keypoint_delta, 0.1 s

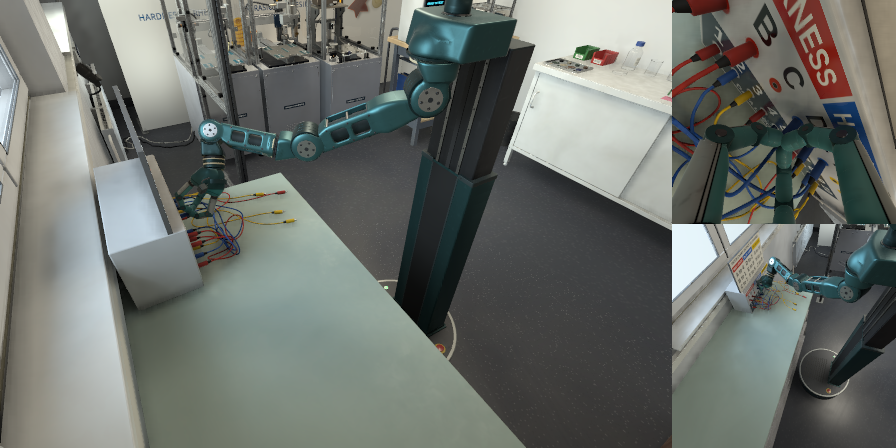R -413 661 820, -57 75 -33, -76 -33 56, 1, tips 0 -10 137, 5 3 133, -9 5 137. Base. Camera 792, 1 64 76, 100 -2 0

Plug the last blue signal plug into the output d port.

R494501496496497502503499497t500514490i487493489m518490484 B500500500
